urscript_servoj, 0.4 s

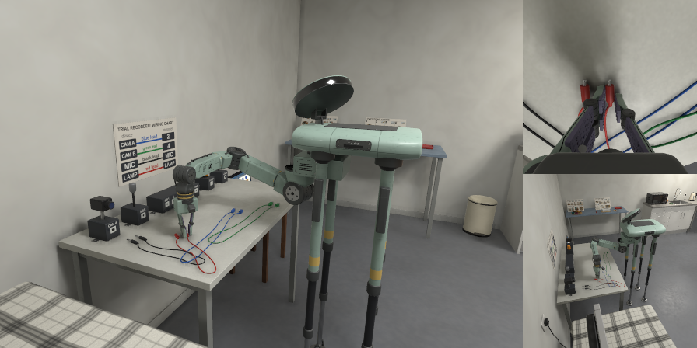R joints 12 107 -88 103 107 -88 126, 600 323 22, 0 0 -100, -58 -81 0, 14. Torso joints 545. Base. Camera -169 1341 598, 38 -89 -25, -92 -40 2
servoj([0.2123, 1.8676, -1.5395, 1.7911, 1.8685, -1.5355, 2.2007])
rq_move(225)
set_torso([0.545])
set_base([0.000, 0.000, 0.0000])

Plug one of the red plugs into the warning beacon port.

servoj([0.2116, 1.8628, -1.5440, 1.7924, 1.8632, -1.5321, 2.2014])
rq_move(229)
set_base([0.000, 0.000, -0.0001])
